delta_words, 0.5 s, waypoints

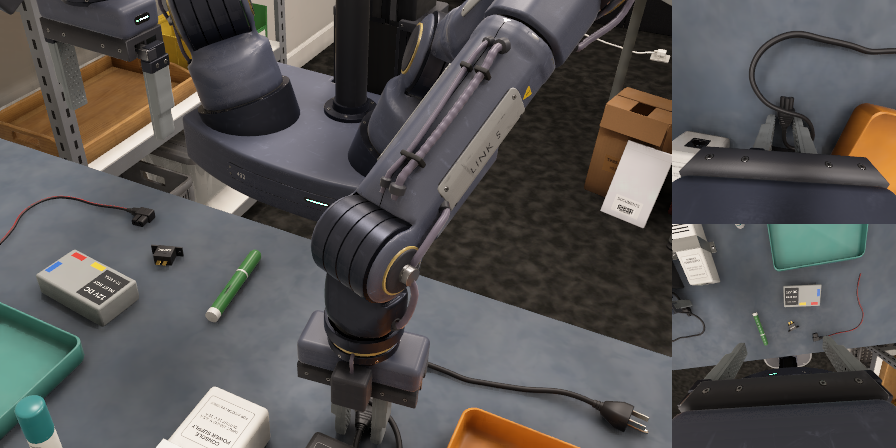R -221 337 634, 0 100 0, -86 0 50, 110. L 27 571 425, 0 100 0, 95 0 -32, 25. Camera 584, 0 61 80, 100 -1 0

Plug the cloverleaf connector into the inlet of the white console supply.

R right 0 tipaway 0 L right 0 tipleft 1 close 23
